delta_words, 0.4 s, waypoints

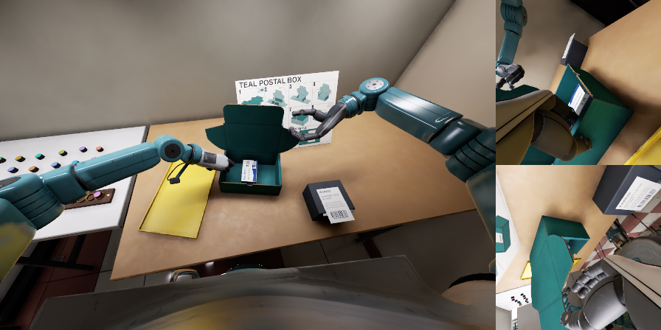R 147 339 415, -97 0 24, -19 62 -76, 34, tips 15 22 125, 21 71 126, 4 71 125. L -91 515 358, 12 92 38, -99 10 8, 4, tips 15 -35 124, 22 -53 126, 4 -55 125. Base. Head -6 54. Camera 1417, 0 81 59, 100 0 0

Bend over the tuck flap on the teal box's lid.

R left 27 away 2 tipaway 1 close 1t500500500i500500500m500500500 L down 4 tipaway 0 close 4t503474489i498518491m500508496 B500500500
